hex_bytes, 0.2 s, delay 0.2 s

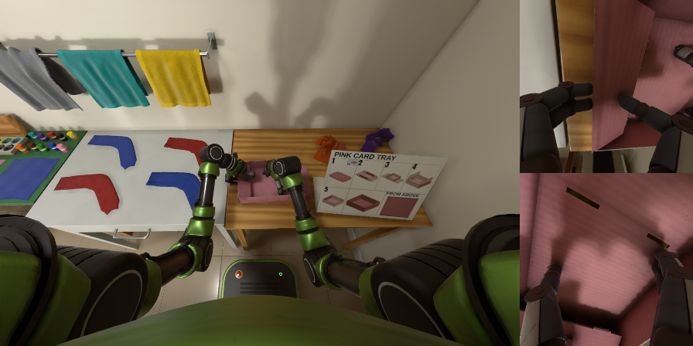R 66 754 425, 1 100 0, 58 -1 -82, 126, tips 0 -75 146, 12 74 147, -12 74 147. L -88 730 419, 11 99 1, 99 -11 6, 31, tips 0 24 127, 12 -24 130, -12 -24 130. Base. Head 0 57. Camera 770, 0 84 54, 100 0 0

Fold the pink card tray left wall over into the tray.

80080080080080080012B8008008008008008008008008007F47ED82A89780A7E9BF9800800800800800800800800800800800800800800
